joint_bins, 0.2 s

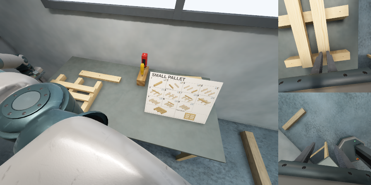R joints 109 89 -107 117 -89 91 -38, 423 -546 275, 0 0 -100, -91 40 0, 76. L joints 86 106 -132 56 121 -55 -127, 93 914 78, 0 0 -100, -91 -40 0, 15. Torso joints 774. Base. Head 37 54. Camera 110 37 730, 47 36 -81, 61 -80 0

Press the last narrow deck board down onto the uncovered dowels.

127 130 127 125 128 126 124 152 105 137 166 149 109 121 160 29 128 128 128 128 128 128
